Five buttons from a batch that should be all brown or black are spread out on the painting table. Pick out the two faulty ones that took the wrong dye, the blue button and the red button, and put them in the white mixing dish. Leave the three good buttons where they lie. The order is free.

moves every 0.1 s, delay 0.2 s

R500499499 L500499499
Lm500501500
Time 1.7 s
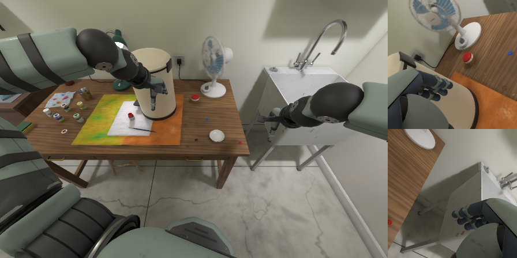C551 R567597331500600501530499595080t513490603i518589604m503590605r489590602e594525255 L466585355500600500469500405081t513510603i518411604m503411605r489410602e406528290

Li498500500m500516499r500509501
Li496500500m500537488r500536496
Li496500500m501548468r502554473
Li497500500m502537463r502546457
Lm502517472r502523461
hold
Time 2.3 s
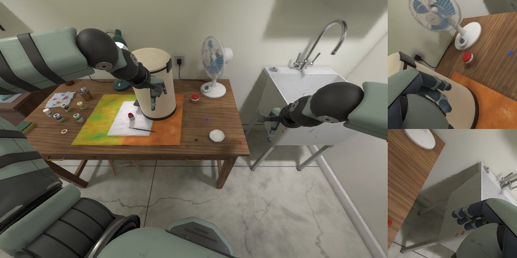C551 R567597331500600500530500595080t513490603i518589604m503590605r489590602e594525255 L466585355500600499469499405065t513510603i514411604m504454586r490456589e406528290

Lm500502494
Lm500500496r500499495
L505504502500501500500t500497501i500503501
L513510508500504500500t500493501i500507501
L522518515500506500500t500491499i500510498m500500499
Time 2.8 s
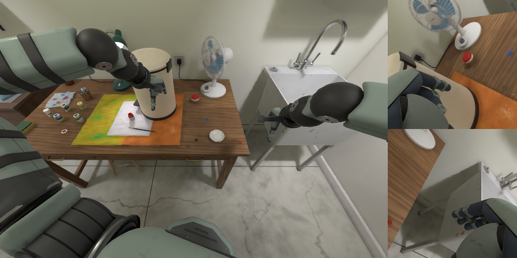C551 R567597331500600500530500595080t513490603i518589604m503590605r489590602e594525255 L466585355500600499469500405061t513511603i513411604m505464564r491467557e406528290

L529524520501507500500t500489494i500510493
L535528523501507500500t500489489i500510489
L538530525501507500500t500489488i500509489
L539531526500508500500t500490491i500509493
L539532526500508500500t501490495i501510496
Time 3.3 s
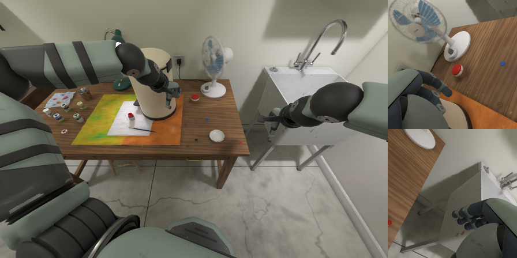C551 R567597331500600500530500595080t513490603i518589604m503590605r489590602e594525255 L480597365500600500459500409037t513495597i513427597m505463562r491466555e416530299

L539532526501507500500t501490498i501509499
L539532526501507499500t500496499i500504499
L538532526501508499500t500492498i501508497m500500498r500500498
L538532526501508500500t500501500i500502500m500501500r501500500
L536534525501507500500t500500501m500500501r500500501
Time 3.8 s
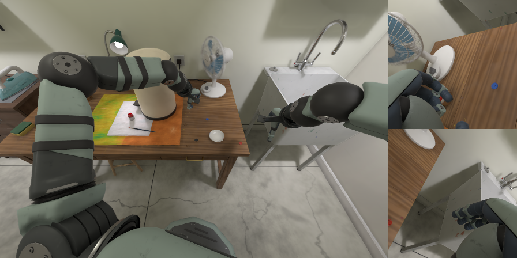C551 R567597331500600501530500595080t513490603i518589604m503590605r489590602e594525255 L500614379500600499447499415019t514483590i514439591m505463562r491466555e436538314

L534538523500507500500t500502500i500500501m500500501r500500501
L527539518500507499500t500494498i501507498m500500498r500500499
L519537512501507499500t501499500i500499500m500499500r501500500
L509531507501506500500t500500501m500500501r500500501
L504523503501505500500t500502501m500500501r500500501
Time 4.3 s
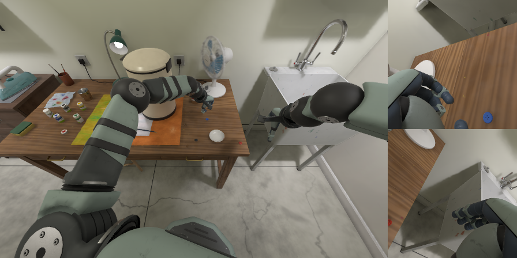C551 R567597331500600500530500595080t513490603i518589604m503590605r489590602e594525254 L517634391500600499436499423012t514479589i515445590m505464561r492466555e458556321

L501514500
hold
hold
hold
hold
